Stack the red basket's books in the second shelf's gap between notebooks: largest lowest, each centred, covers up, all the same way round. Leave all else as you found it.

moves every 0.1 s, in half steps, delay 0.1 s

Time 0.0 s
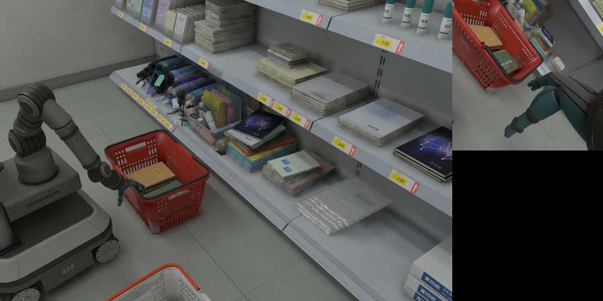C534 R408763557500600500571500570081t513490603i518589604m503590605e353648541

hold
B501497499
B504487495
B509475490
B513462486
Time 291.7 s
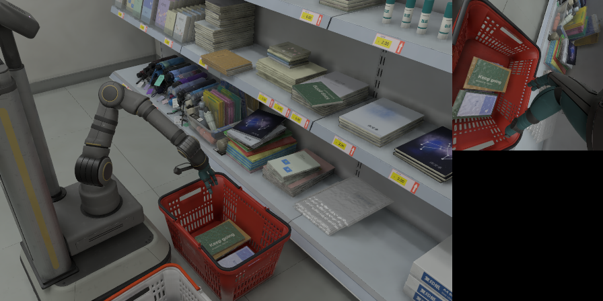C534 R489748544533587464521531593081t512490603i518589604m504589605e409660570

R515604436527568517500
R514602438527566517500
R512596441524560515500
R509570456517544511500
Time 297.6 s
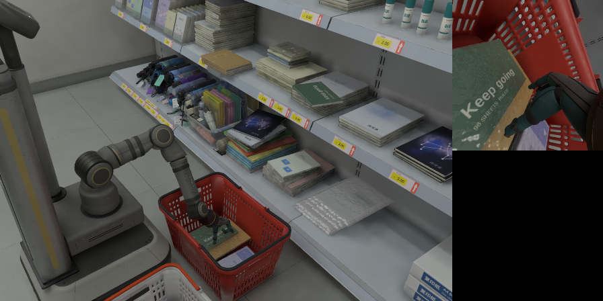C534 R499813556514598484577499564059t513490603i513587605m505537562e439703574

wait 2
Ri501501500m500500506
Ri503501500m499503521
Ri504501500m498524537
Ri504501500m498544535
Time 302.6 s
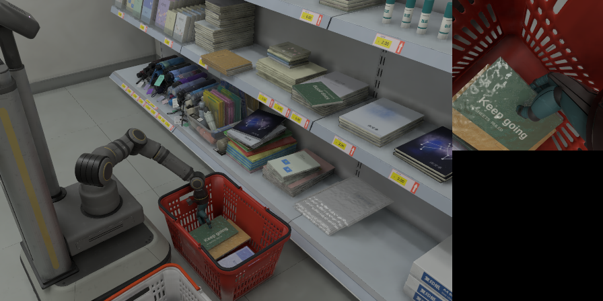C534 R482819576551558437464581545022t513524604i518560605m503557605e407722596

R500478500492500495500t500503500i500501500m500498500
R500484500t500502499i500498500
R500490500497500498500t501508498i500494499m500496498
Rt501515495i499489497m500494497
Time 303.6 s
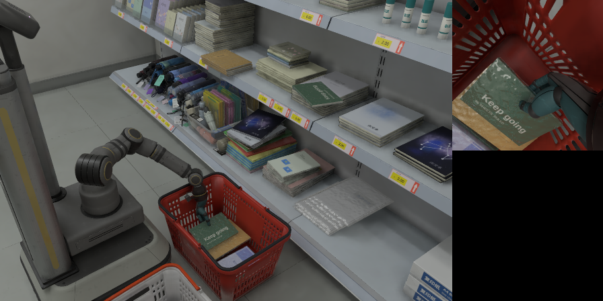C534 R481815575553554435466584542005t514534602i518552604m504552605e404722597

Rt501512495
Rt501513495i499491497m500492497
Ri499490497m500492497
R500496500
R502484497498500499500
R503470495
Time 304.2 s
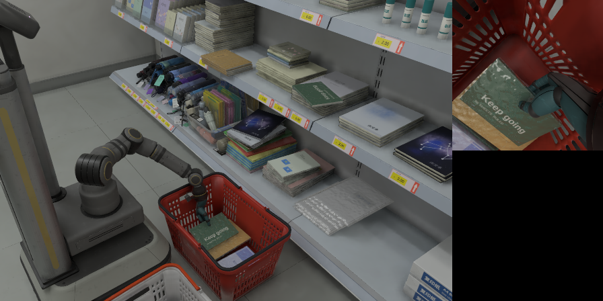C534 R482814575553554435466584542005t513534603i517552604m503552605e404722597

R507456493497500498500
R508444491495500497500t502516494m500492497
R508428491
R505412492
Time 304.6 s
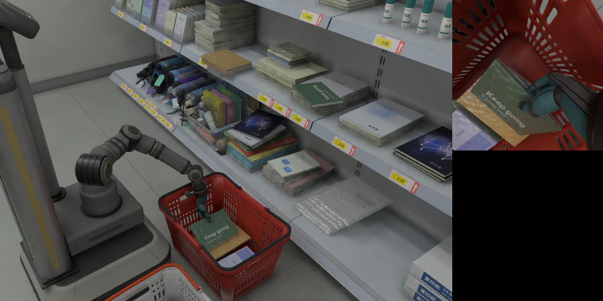C534 R483807574554552434467585540005t514533603i517551604m503550604e403718598

R506396483497500498500t501517492i500491497e480446509
R511386469e478442505
R519376448495500497500e487442501
R528370427494502494500e499442497
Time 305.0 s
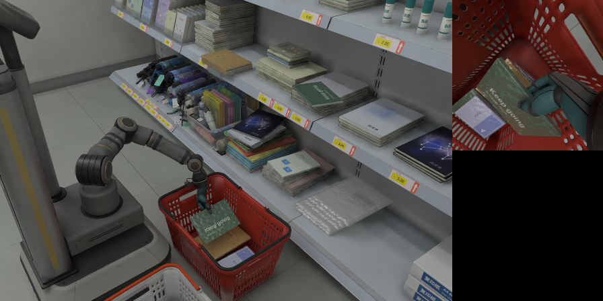C534 R484790570555550433468586539004t515533603i518551604m503550604e400709599

R535364413491502492500e507436493
R536362407491500492500e511440490
R535358408490494494500e511434486
R535352413493486493500e507426481
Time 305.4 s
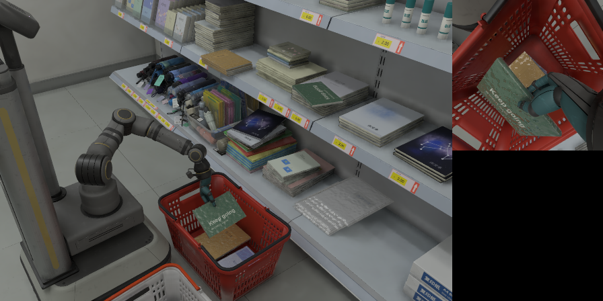C534 R490768556557546432471589535004t515533603i518551604m503550604e401699597

R533346423493474493500
R532342432494462494500
R531338444494450494500
R530334453496440495500t499518492m501494498
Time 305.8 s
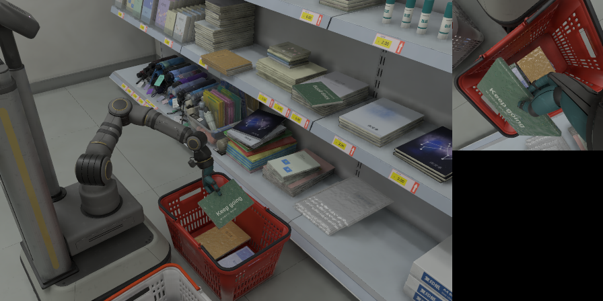C534 R496740545572542445468591526004t515533603i518551604m503550604e401684592

R528336463496432495500
R527338472498426496500
R526342478498424496500
R527344480498422496500
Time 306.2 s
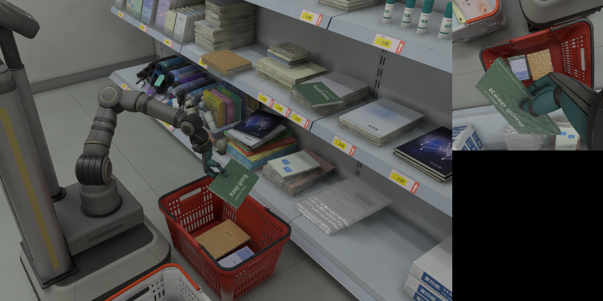C534 R501717542587540472462592513005t514533603i518551604m504550605e398666581

R526346481498422496500
R529346481499420497500
R529346481499420497500
R530348479499422497500
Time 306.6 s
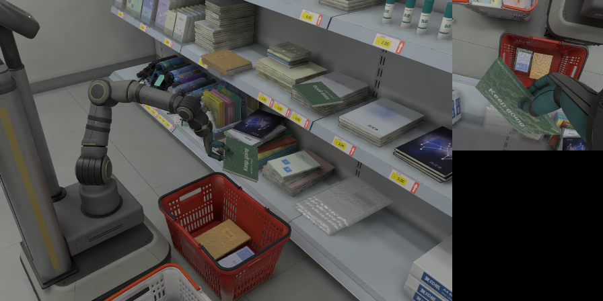C534 R506690541590539517461592494005t514533603i518551604m504550605e399654564

R529350481500426496500
R528356482499430494500
R523372486499438494500
R519394489500448496500
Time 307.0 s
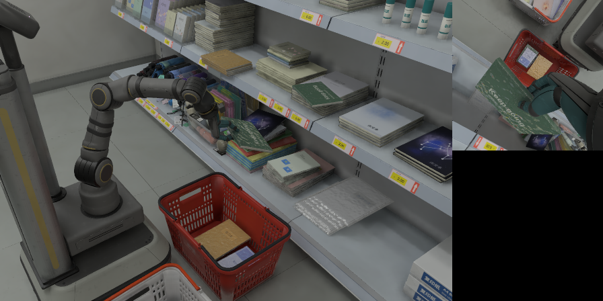C534 R509671540580539545466592481005t514533603i518551604m504550605e408651550

R513432491502466497500
hold
R503488495501492498500
hold
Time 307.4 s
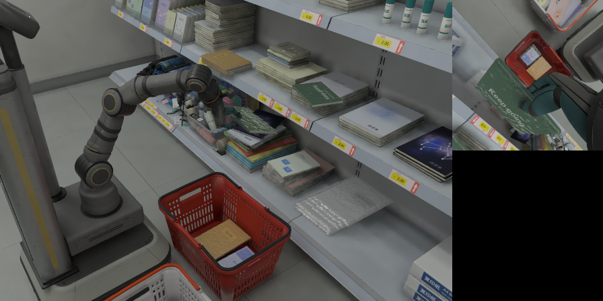C534 R511663539573537557471593477005t514533603i518551604m504550605e416653546

hold
hold
R502498501
B500506500
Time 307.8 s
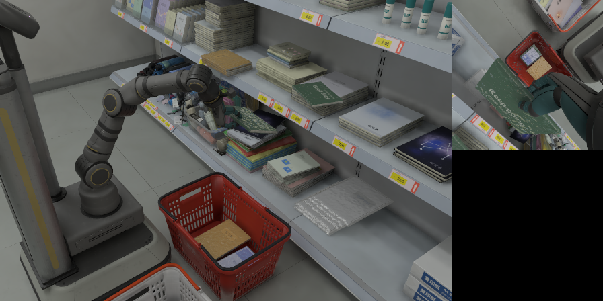C534 R511663539573537558471593477005t514533603i518551604m504550605e416653546

B501516499
B502528498
B503539497
B504549496
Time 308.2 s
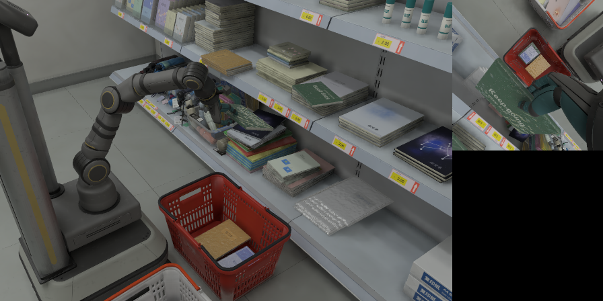C534 R505663547573537557470593477005t514533603i518551604m504550605e411653554

B505557496
B505562496
B505566495
B505568495
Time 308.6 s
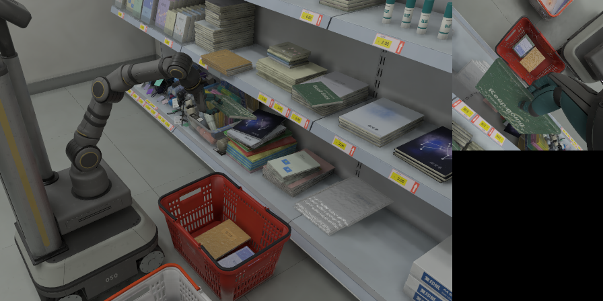C534 R491663566574537556470593477005t514533603i518551604m504550605e397653575

B505567495
R500500500 B505564495
B505559496
B504552497
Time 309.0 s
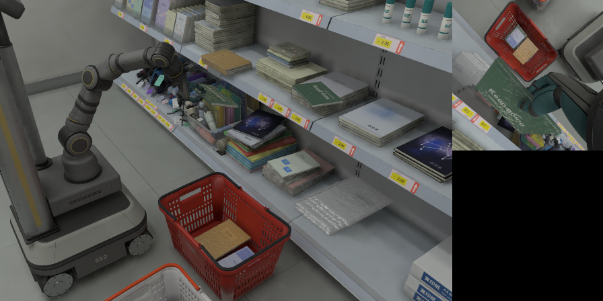C534 R477663588575537555470593478005t514533603i518551604m504550605e382653598

B503543497
B502533497
B502523498
B501511499
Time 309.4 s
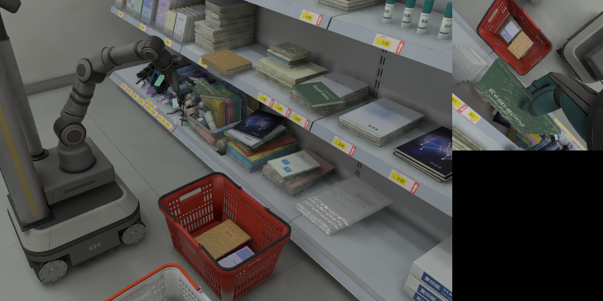C534 R469663599575537554470593478005t514533603i518551604m504550605e374653610

B506503500
B518501500
B533503500
Rt500519491i500492498 B546505500
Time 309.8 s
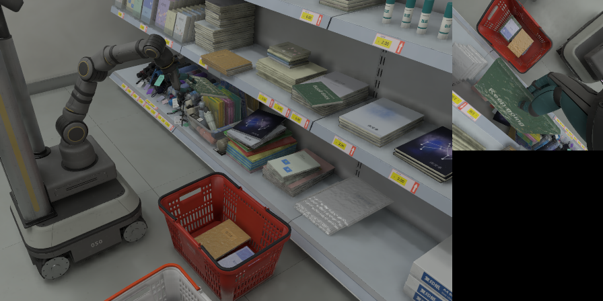C534 R475663606575537555470593478005t514533603i518551604m504550605e379653615

B555507500
B560507500
B560507500
B556506500
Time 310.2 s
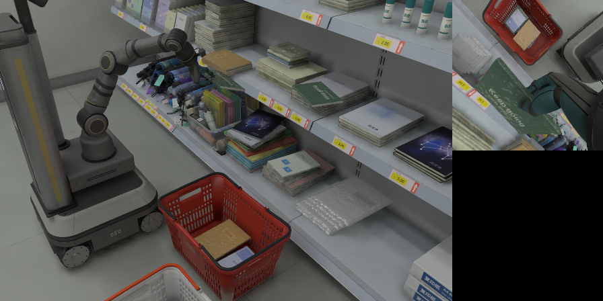C534 R494663623575537554470593478005t514534603i518551605m504550605e397653632

B547506500
B535504500
B520502500
hold
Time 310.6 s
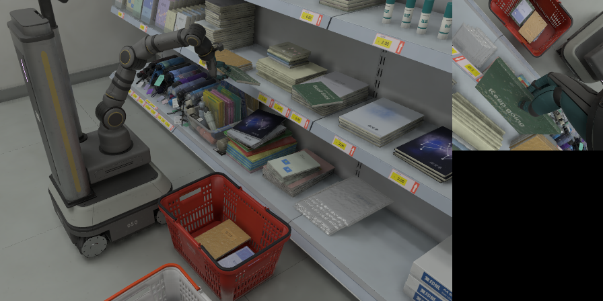C534 R504663632575538554470593478005t514534603i518551605m504550605e409653642

hold
hold
hold
hold
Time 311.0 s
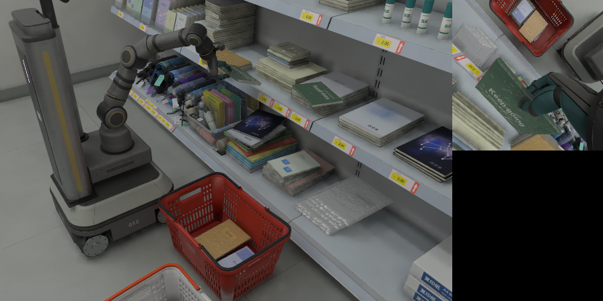C534 R503663631575537554470593478005t514534603i518551605m504550605e409653642

R515510511502500497500
R530522524503498490500
R550536541504496486500
R562546553507496481500
R574554560508496479500
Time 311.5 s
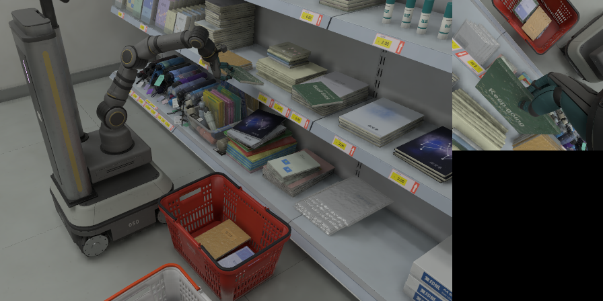C534 R508666636576533556474594479005t514534603i518551605m504550605e410654644

R579560567509496477500
R578562564509496477500
R569562557509496477500
R554562543509496477500
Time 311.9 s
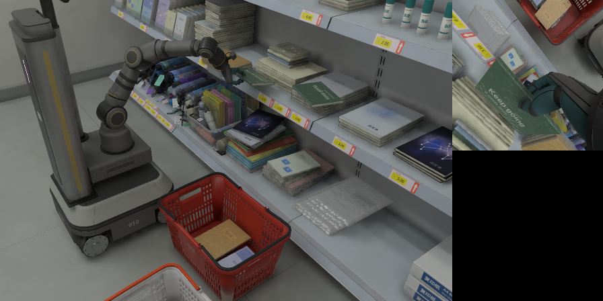C534 R520675646578521559486598483005t514534603i518551605m504550605e413657648

R537562528510498478500
R523558516511500481500
R513552510511502485500
R507542504507502488500
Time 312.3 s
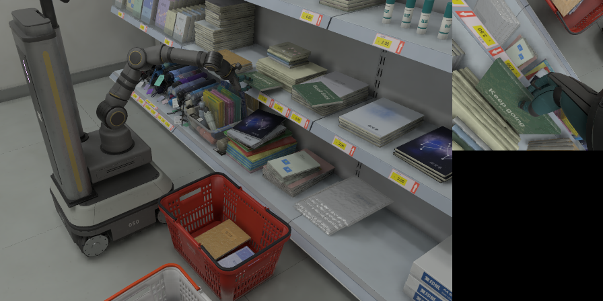C534 R526684651579509561497599489005t514534603i518551605m504550605e413657649

R502532501505500491500t500514493i499493497m500495498
R500520500503500495500t500505498i500498499m500498499
Rt500499500i500501500m500501500
Rt500499500i500501500m500501500
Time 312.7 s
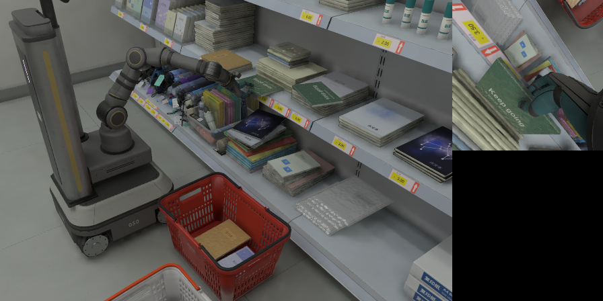C534 R527689651579504561502600492007t514533603i518553605m503552605e412657649

R500500500t500498500i500502500m500502500
Rt500498500i500502500m500502500
Rt500493500i500505500m500505500
Rt499492501m500504500
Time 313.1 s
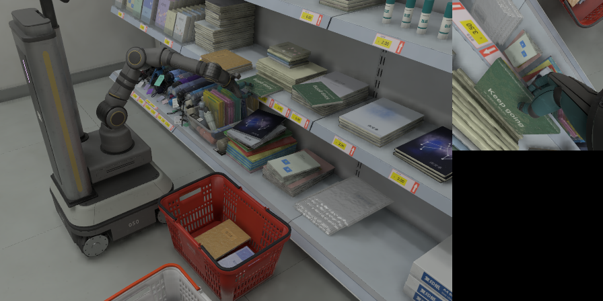C534 R527689651579503561502600492016t514528604i518557605m503556605e412657649

Rt499493501i500502501
Ri500499501
Rt500497500i500499500
hold
Rt500499500
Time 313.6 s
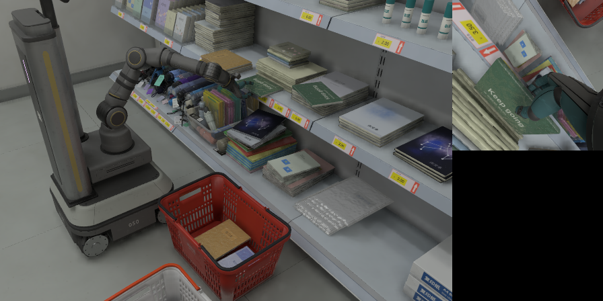C534 R527689651579503561502600492023t513522604i518557605m503557605e412657649

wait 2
R484500488t500496500i500504500m500504500
R466498475
R452488463498500503500
R447474460496500511500t500499500m500501500
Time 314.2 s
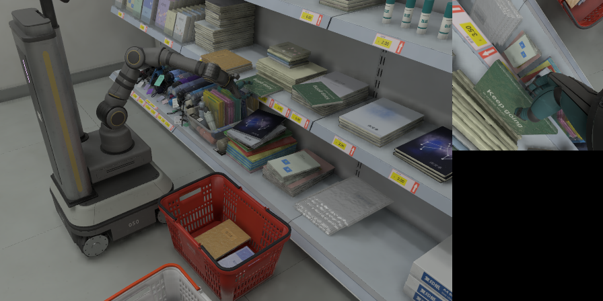C534 R523689648579504561502600492030t513518604i518561605m503561605e409654648

R452448460489502523500
R458426461484504535500
R462410462480506542500
R462404462479506543500
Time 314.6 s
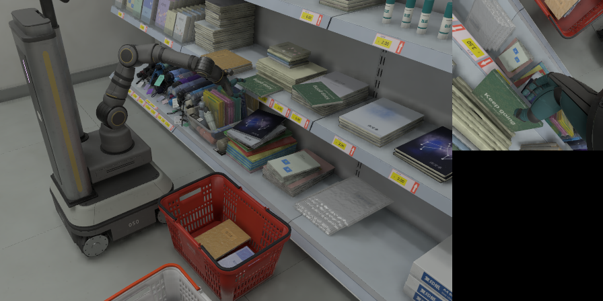C534 R516682643578516560490599486030t513518604i518561605m503561605e407653646

R465410465478506541500
R471422471480506537500
R479450481487504527500
hold
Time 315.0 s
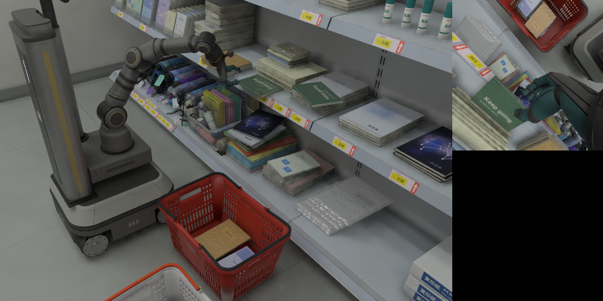C534 R511668637574542553467591475030t513518604i518561605m503561605e416657643

hold
hold
hold
hold
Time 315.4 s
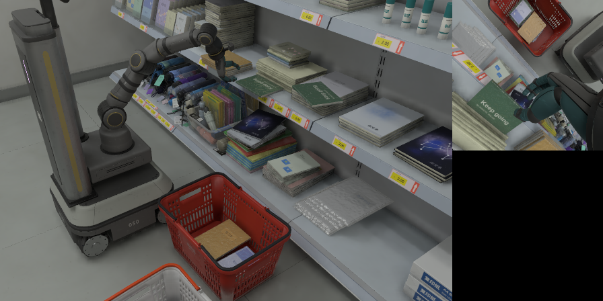C534 R510667636573544553464590474030t513518604i518561605m503561605e417658642

B499500500
B493498501
R500498500 B481494502
B466490504
B454487505
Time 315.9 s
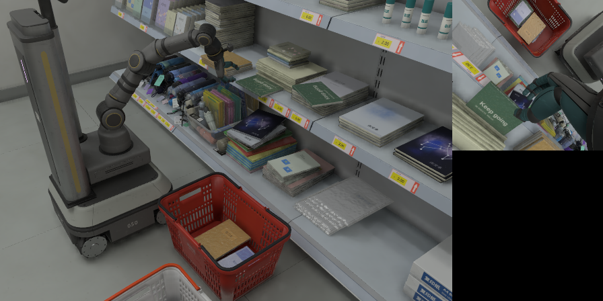C534 R507667633572544553464590474030t513518604i518561605m503561605e412658636

B446485506
B441483507
B440483507
B443484507
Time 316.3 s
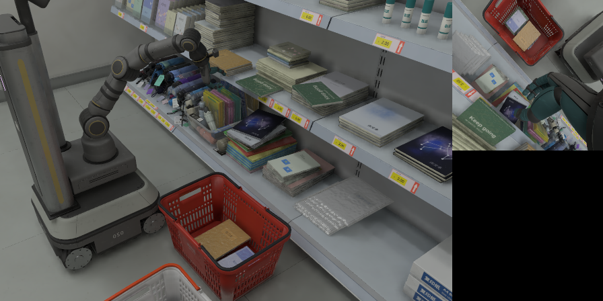C534 R492667616572544554465590474030t513518604i518561605m503561605e397658617

B449485506
B458488505
B470491504
B485496502
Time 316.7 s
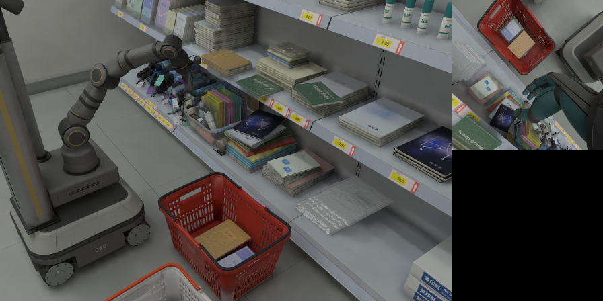C534 R478666601571544556466590473030t513518604i518561605m503561605e385658603

hold
hold
hold
hold
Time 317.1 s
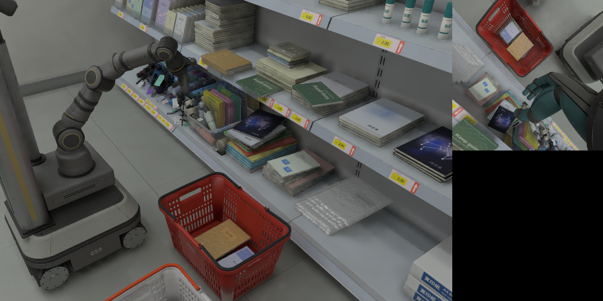C534 R477667600571544556465590473030t513518604i518561605m503561605e385658602

B500499500
B500493500
B499481500
B498468500
